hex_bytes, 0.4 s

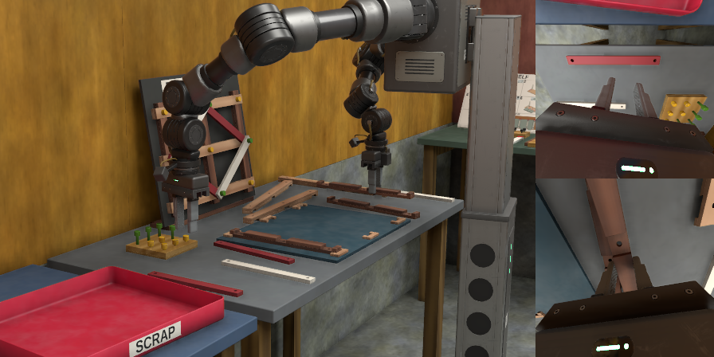R 328 573 2520, 0 100 0, 52 0 85, 29. L -183 500 1826, 0 100 0, -71 0 71, 34. Base. Camera 1432, 0 21 98, 100 0 0

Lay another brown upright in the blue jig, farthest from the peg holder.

75B352798808801820FFF7F88057F58027FFEFBB16800800800
